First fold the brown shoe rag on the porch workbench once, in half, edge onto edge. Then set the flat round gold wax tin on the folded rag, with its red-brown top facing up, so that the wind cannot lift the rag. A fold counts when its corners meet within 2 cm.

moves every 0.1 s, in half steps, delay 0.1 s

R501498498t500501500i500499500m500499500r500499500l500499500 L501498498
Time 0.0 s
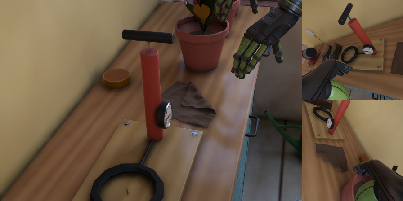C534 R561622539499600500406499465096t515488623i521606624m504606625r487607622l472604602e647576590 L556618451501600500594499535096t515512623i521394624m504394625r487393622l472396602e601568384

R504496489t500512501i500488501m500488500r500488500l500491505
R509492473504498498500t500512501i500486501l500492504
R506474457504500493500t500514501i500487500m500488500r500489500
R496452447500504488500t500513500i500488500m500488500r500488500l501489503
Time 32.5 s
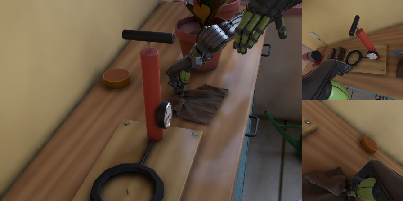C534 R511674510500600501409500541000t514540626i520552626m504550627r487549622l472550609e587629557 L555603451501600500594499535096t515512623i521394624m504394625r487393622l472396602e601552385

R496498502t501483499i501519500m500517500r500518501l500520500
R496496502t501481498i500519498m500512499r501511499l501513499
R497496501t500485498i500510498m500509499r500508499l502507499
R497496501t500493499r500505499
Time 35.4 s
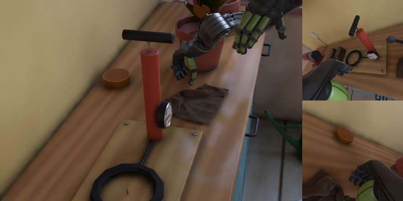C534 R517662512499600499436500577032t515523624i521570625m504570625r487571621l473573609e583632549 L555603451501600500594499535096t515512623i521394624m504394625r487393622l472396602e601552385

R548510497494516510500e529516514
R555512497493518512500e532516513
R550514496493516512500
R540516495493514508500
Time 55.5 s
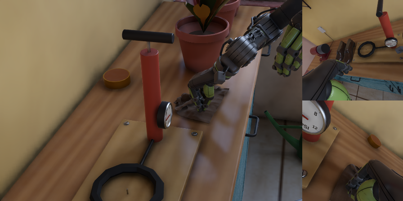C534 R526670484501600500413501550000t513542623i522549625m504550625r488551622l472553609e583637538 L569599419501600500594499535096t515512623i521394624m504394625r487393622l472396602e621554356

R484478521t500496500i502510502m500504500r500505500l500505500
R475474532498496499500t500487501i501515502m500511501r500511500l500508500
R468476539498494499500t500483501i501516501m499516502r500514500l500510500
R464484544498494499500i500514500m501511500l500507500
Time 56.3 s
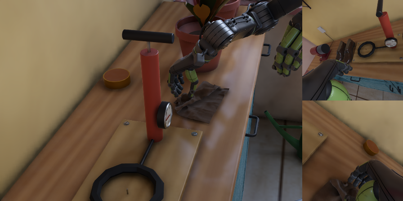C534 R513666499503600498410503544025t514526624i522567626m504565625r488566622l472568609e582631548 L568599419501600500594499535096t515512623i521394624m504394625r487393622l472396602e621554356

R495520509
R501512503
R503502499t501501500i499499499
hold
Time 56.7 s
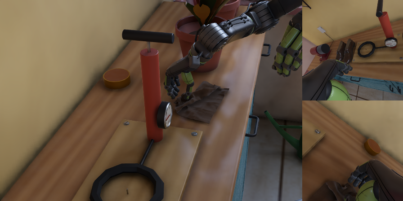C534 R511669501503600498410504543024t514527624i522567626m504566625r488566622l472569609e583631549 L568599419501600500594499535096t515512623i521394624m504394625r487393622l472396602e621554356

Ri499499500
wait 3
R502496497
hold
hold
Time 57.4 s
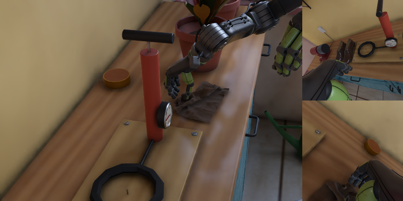C534 R511669501503600498410503543023t515528624i521565625m504566625r488566622l472569609e583631549 L569599419501600500594499535096t515512623i521394624m504394625r487393622l472396602e621554356

hold
R502500501
R501502503
R501506505503500499500
R501508507
R501508503
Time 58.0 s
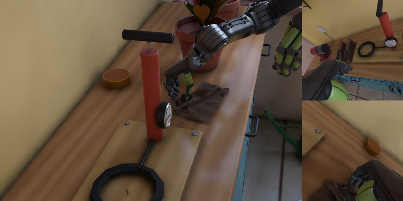C534 R511670501503600499410503543023t515528624i521565625m504566625r488566622l472569609e583631549 L569599419501600500594499535096t515512623i521394624m504394625r487393622l472396602e621554356

R502508501
R503508499
R502508501
R503508499e498498503
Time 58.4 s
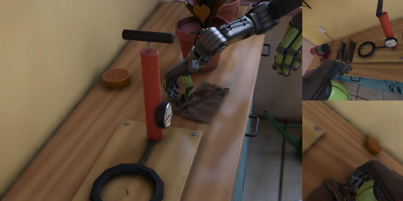C534 R511673502503600499410503543023t515528624i521565625m504566625r488566622l472569609e583632549 L568599419501600500594499535096t515512623i521394624m504394625r487393622l472396602e621554356

R503510499
R502508501
R504512500i500502500
R505518499
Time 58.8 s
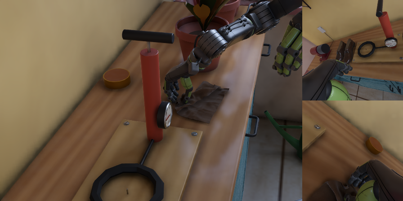C534 R510674502502600499410503543022t515528624i521564625m504566625r488566622l472569609e583631550 L569599419501600500594499535096t515512623i521394624m504394625r487393622l472396602e621554356

R503498499t500499501r500499500l500499500
Rt501503499i500500501r500494500l500494500
Rt501507499i500496500m500498500
Ri500496499
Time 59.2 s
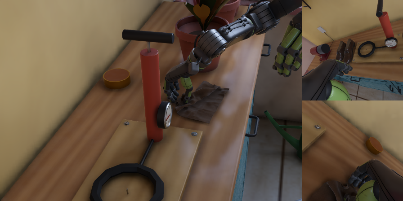C534 R510674502503600499410503543023t515528624i521565625m504566625r488564622l472567609e583631549 L568599419501600500594499535096t515512623i521394624m504394625r487393622l472396602e621554356

Rt500505499i500497499r500498500l501498500
Rt500503499i500498499m500498499r500498500l501498500
Rt499494501i500505501m500503500r500506500l500506500
R505498499t499499502i500499502m500496501r500495500l500495500
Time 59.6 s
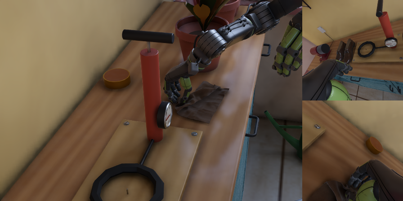C534 R510674502503600499410503543012t516535623i521561624m504563625r488560622l473562609e583631549 L569599419501600500594499535096t515512623i521394624m504394625r487393622l472396602e621554356

R506496497i500499501m500497501r500495500l500495500
R508498498i500497500m500495500
R509502496t500505500i500494500m500494500r500494500l500494500
R509502496t500505500r500495500l500495500
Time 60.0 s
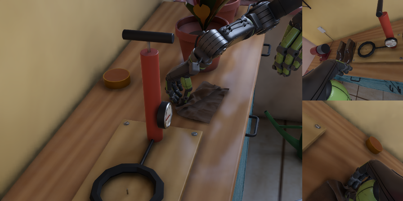C534 R511674502503600499410503543012t515533625i521561625m504560625r488556622l472558609e584632549 L569599419501600500594499535096t515512623i521394624m504394625r487393622l472396602e621554356

R509502496t500505500i500494500m500495500r500494500l500494500
R509504496t500505500i500493500m500494500r500494499l500494500
R509504496t500505500i500493499m500494500
R510506494t500506500i500492498m500494500r500498500
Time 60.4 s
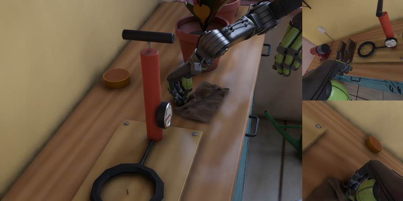C534 R512674501502600499410503544000t515540625i521555627m504553626r487548622l472550610e584632550 L569599419501600500594499535096t515512623i521394624m504394625r487393622l472396602e621554356

R510504494t500507499i500493498m500494499
R509506496t501510496i500492497m500497498
R508506498t502519493i499488496m500495497
Rt503525490i498485494m501494496
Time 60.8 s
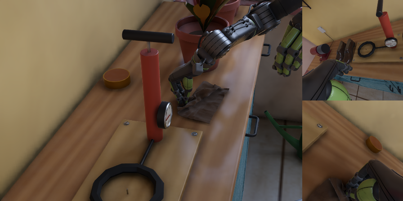C534 R513674501503600499410503543000t515539625i522551626m504550626r487547622l472549610e584632550 L569599419501600500594499535096t515512623i521394624m504394625r487393622l472396602e621554356

hold
hold
hold
R503494495
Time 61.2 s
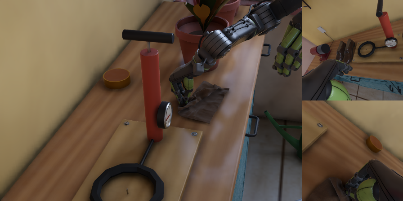C534 R514674501503600499410503543000t515541625i523550626m505550626r487547622l472549610e584632550 L569599419501600500594499535096t515512623i521394624m504394625r487393622l472396602e621554356

R505484491
R503476490501502503500
R503472490
R505470487501502503500
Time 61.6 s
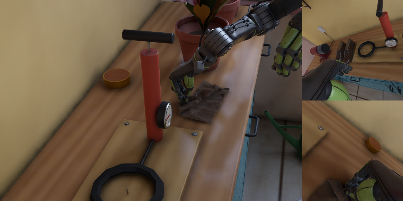C534 R514670499502600499410502544000t515541625i523550626m505550626r487547622l472549610e583632548 L568599419501600500594499535096t515512623i521394624m504394625r487393622l472396602e621554356

R505470482501502503500
R506472481502504501500
R507476483
R503486490
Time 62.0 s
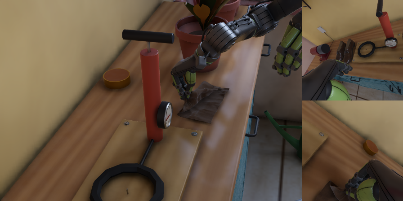C534 R515665496501600500411501546000t515541625i523550626m505550626r487547622l472549610e582632546 L569599419501600500594499535096t515512623i521394624m504394625r487393622l472396602e621554356

R502494497
hold
R503498499499500502500
hold
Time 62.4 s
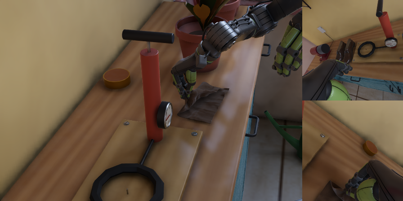C534 R515665495501600500411501546000t515541625i523550626m505550626r487547622l472549610e581632545 L569599419501600500594499535096t515512623i521394624m504394625r487393622l472396602e621554356

R504498498
R512496486
R522496473502502501500
R529500466502504501500
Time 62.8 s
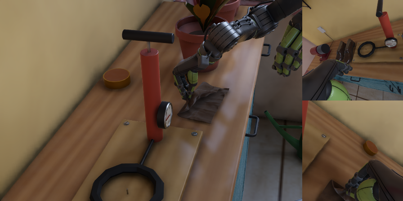C534 R516664493501600500411501546000t515541625i523550626m505550626r487547622l472549610e581632544 L568599420501600500594499535096t515512623i521394624m504394625r487393622l472396602e621554356

R530504464
R529512468500502500500
R527516476499504502500
R525518480
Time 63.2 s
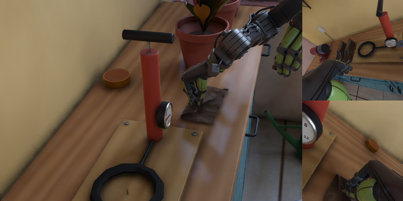C534 R523667485500600500413500549000t515541625i523550626m505550625r487547622l472549610e582636538 L569599419501600500594499535096t515512623i521394624m504394625r487393622l472396602e621554356

R521516484
R512510491
Re496496500
hold
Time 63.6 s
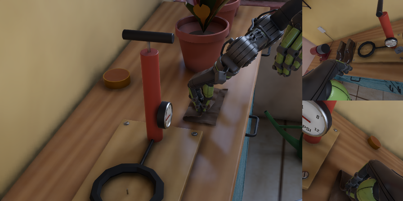C534 R526670483499600500413500549000t515541625i523550626m505550625r487547622l472549610e583638537 L569599419501600500594499535096t515512623i521394624m504394625r487393622l472396602e621554356

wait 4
R502498501
hold
hold
R504502498t502522491m500494497
R506506494t501514494i497494497m499500498r499505500l499505500
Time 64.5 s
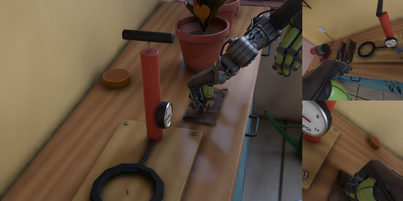C534 R525670483500600500413500549000t515541625i523550626m505550625r487547622l472549610e583637538 L569599419501600500594499535096t515512623i521394624m504394625r487393622l472396602e621554356

Rt500497498i499508500m499511500r500513501l499513501
R502500497t500485499i499517500m500517500r500521500l499522501
Rt501482500i499518500m500514500l501517500
R502498501i499514499m500510500r500510499l502509499
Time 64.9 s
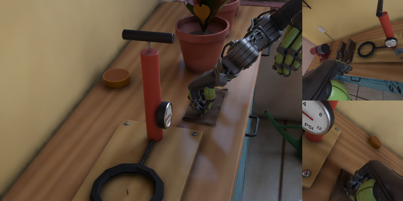C534 R526671482500600500413500549006t515537624i522557626m504560625r487560622l471562611e583638537 L569599419501600500594499535096t515512623i521394624m504394625r487393622l472396602e621554356

Rt500494500i500505499l501503499
R503498499t500499500
R505502496500496500500
R508506493500494500500
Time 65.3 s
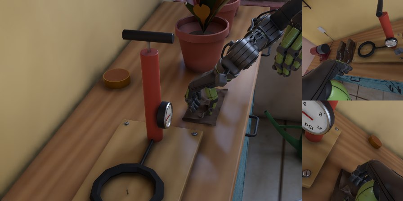C534 R526671482500600500413500549031t515524624i521570625m504569625r487570621l472571610e583638537 L569599419501600500594499535096t515512623i521394624m504394625r487393622l472396602e621554356

R516504488500492500500
R524500482500492500500
R528498479500492500500
R528498479500492500500
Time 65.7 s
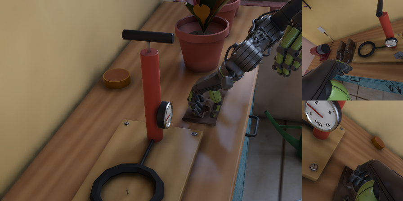C534 R529672480500600500410500544030t515524624i521570625m504569625r487570621l472572610e584639537 L569599419501600500594499535096t515512623i521394624m504394625r487393622l472396602e621554356

R528498479500492500500
R528498479500492500500
R527498481500492500500
R526494483500492500500
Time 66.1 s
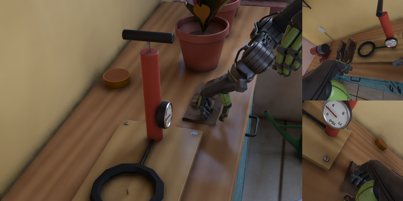C534 R535672474500600500407500538030t515524624i521570625m504569625r487570621l472572610e586641535 L569599419501600500594499535096t515512623i521394624m504394625r487393622l472396602e621554356

R520482489
R514472499500496500500
R503468523
R494472543500500500500e494482538
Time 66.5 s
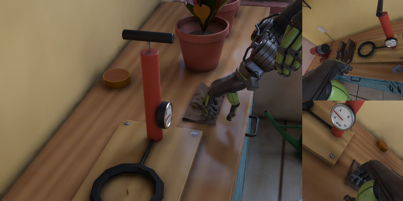C534 R539668473500600500406500534030t515524624i521570625m504569625r487570621l472572610e586640536 L569599419501600500594499535096t515512623i521394624m504394625r487393622l472396602e621554356

R491482560e501478551
R490490566500502500500e510480559
R489496567e516478560
R491498564e516478557
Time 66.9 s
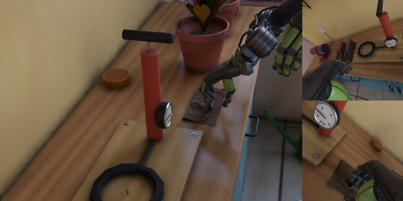C534 R536665486500600500406500535030t515524624i521570625m504569625r487570621l472572610e588635549 L569599419501600500594499535096t515512623i521394624m504394625r487393622l472396602e621554356

R495498550
R497498533
R497496517500502500500
hold
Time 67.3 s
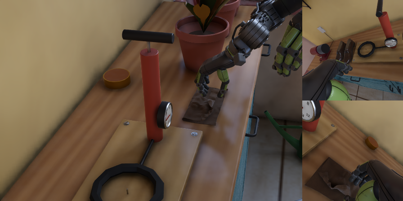C534 R535665496500600500406500535030t515524624i521570625m504569625r487570621l472572610e590632556 L569599420501600500594499535096t515512623i521394624m504394625r487393622l472396602e621554356

hold
hold
hold
hold
R501498514499500497500t500505500i500492500m500495500r500495500l500495500
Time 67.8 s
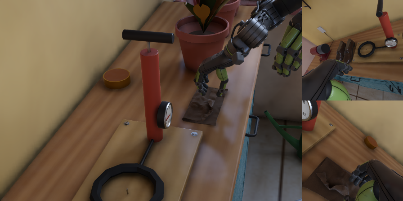C534 R535665496500600500407500536030t515524624i521570625m504569625r487570621l472572610e590632556 L568599419501600500594499535096t515512623i521394624m504394625r487393622l472396602e621554356

R498500531498500496500
R498504545499500495500t500505500i500496500m500495500r500495500l501494500
R496506551497500494500t500504500i500498500m500496500r500496500
R496510544497502494500t500499500i500501500m500501500
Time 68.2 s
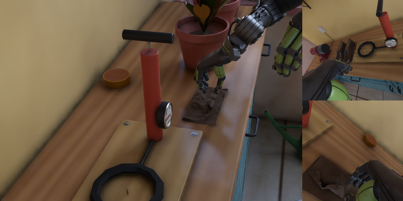C534 R534666502503600499407503536020t515529624i521563625m504565625r487565621l472566610e592630561 L569599419501600500594499535096t515512623i521394624m504394625r487393622l472396602e621554356

R498516529t500504499i500497500m500499500
R499520513t500502500i500499500m500498500l500499500
R501518505500500500500t501506499i500498500
R504510500t501513496i499494498m500496498
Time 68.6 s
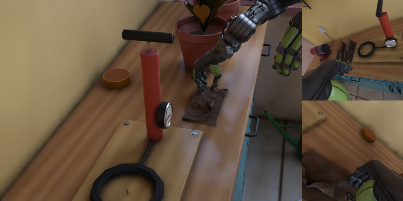C534 R533670509506600497407507536014t515532624i521561625m504562625r487562621l473564610e595627567 L568599420501600500594499535096t515512623i521394624m504394625r487393622l472396602e621554356

R503502499t500502500i500499500m500499500
Rt499495502i500502501m500501501
hold
Rt500496501
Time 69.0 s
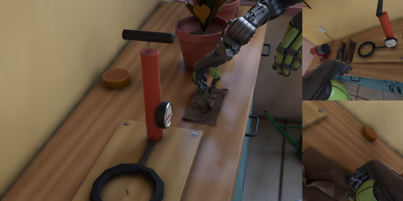C534 R533672510506600497407507536011t515535624i521560625m504561625r487562621l473564610e596627567 L569599419501600500594499535096t515512623i521394624m504394625r487393622l472396602e621554356

hold
R502496497
hold
hold
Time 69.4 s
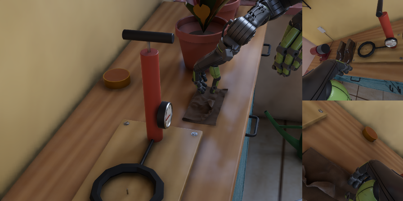C534 R533671509506600497407507536014t515532624i521561626m504562626r487562621l473564610e595627567 L568599419501600500594499535096t515512623i521394624m504394625r487393622l472396602e621554356

hold
R503500499
R503504499
R503508499
R503510499
R503510499
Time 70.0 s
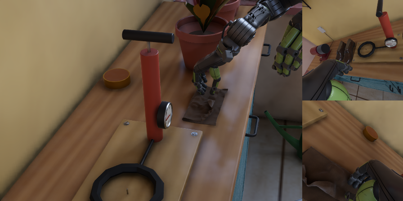C534 R533673509506600497407507536014t515532624i521561626m504562626r487562621l473564610e596628566 L568599419501600500594499535096t515512623i521394624m504394625r487393622l472396602e621554356

R503508499
R503510499501500498500
R503498499500500500500
hold
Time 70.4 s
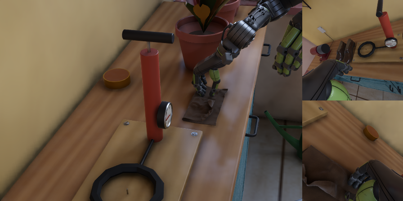C534 R533674509506600498407506537013t515532624i521560625m504560625r487562621l473564610e596628566 L569599419501600500594499535096t515512623i521394624m504394625r487393622l472396602e621554356

Ri500501500
hold
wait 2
Rt500496500i500505500m500504500r500503500l500504500
R505500496501500498500t500484500i500519500m501516500r501514500l500511500
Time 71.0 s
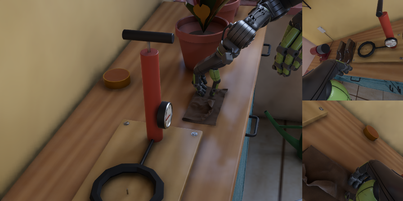C534 R533674509506600497407506537014t515532624i521561625m504561625r487562621l473564610e596628566 L569599419501600500594499535096t515512623i521394624m504394625r487393622l472396602e621554356

R507500495t500476500i500530499m501526499r501520501l499521500
R508500498502500501500i500532498m501526499l500518500
R508502498i500524497m501524497r500512500
R508502498i500514498m500516498
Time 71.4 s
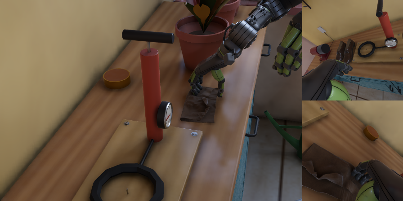C534 R534674509505600498407506536065t515510624i521592624m505587624r488582622l472585610e596628566 L569599419501600500594499535096t515512623i521394624m504394625r487393622l472396602e621554356

R508502498499500502500i500500501m500509499l500503499
R508500498i500489503m499502501
R510500499i500487503m499498502l500502500
R511502497500500500500i500487501m499495502
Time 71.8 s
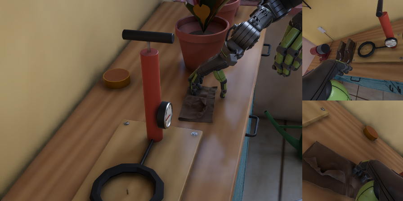C534 R535674508504600498407504537074t515508624i521594625m505598623r488587622l472589609e597629566 L569599419501600500594499535096t515512623i521394624m504394625r487393622l472396602e621554356

R511502497i500489501m500494502
R511502497501500498500i500491500m500493501
R509504496m500493501
R509504496500500500500m500494501
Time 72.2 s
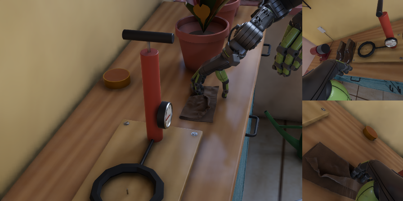C534 R537674508503600499407503537064t515507624i521583625m504591625r488587622l472589609e597629566 L569599419501600500594499535096t515512623i521394624m504394625r487393622l472396602e621554356

R511502497m500495501
R512502495i501500500m500495501
R511502497i501502500
R511502497i500504500
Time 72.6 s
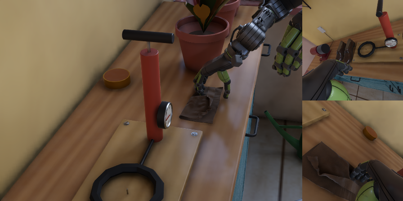C534 R538674507502600499407503537062t515508624i521582625m504586625r488587622l472589609e598629566 L569599419501600500594499535096t515512623i521394624m504394625r487393622l472396602e621554356

R511502497
hold
Ri500501500
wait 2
R505486499m499499500
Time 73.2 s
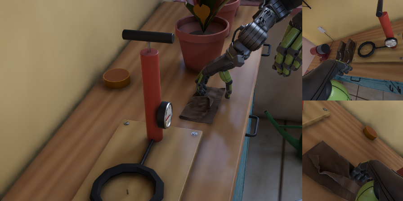C534 R539674507502600499407503537063t515508624i521586625m504586625r488587622l472589609e598630566 L569599419501600500594499535096t515512623i521394624m504394625r487393622l472396602e621554356

R505472496
R497466482m500501500
R493468464
R492478445
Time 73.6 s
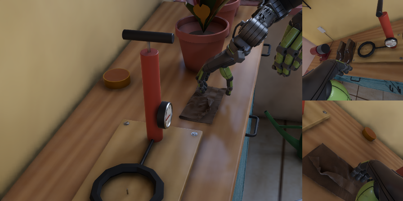C534 R539670505503600499407503537063t515508624i521586625m503585625r488587622l472589609e596630565 L569599420501600500594499535096t515512623i521394624m504394625r487393622l472396602e621554356

R489490434
R490504441
R496516459
R506524478
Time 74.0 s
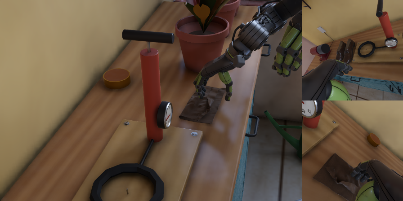C534 R536668493504600499407504537063t515508624i521586625m504586626r488587622l472589609e590636552 L568599419501600500594499535096t515512623i521394624m504394625r487393622l472396602e621554356

R512526491
R522518494
R528504495
R530498496
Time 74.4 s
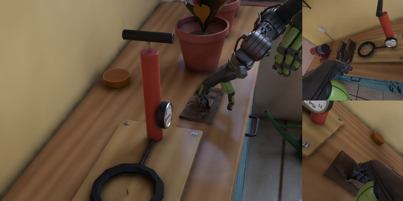C534 R539673489503600499407504537063t515508624i521586625m504586626r488587622l472589609e592638550 L569599419501600500594499535096t515512623i521394624m504394625r487393622l472396602e621554356

R530496501e505498507
R528498504
R522498506
R514498503
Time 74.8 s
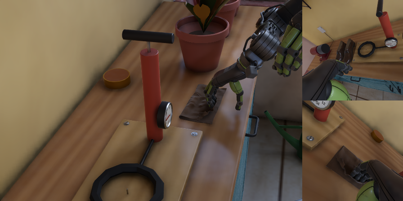C534 R544673489503600499407503537063t515508624i521586625m504586626r488587622l472589609e594638552 L569599419501600500594499535096t515512623i521394624m504394625r487393622l472396602e621554356

hold
hold
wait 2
R506496510
R510496522
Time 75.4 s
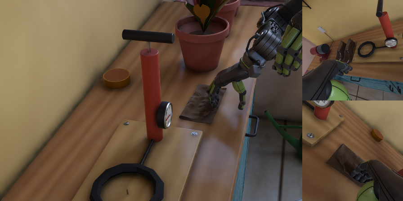C534 R546673490503600499407504537063t515508624i521586625m504586626r488587622l472589609e595639552 L568599419501600500594499535096t515512623i521394624m504394625r487393622l472396602e621554356

R512496528
R513496526
R512498528
R514498529
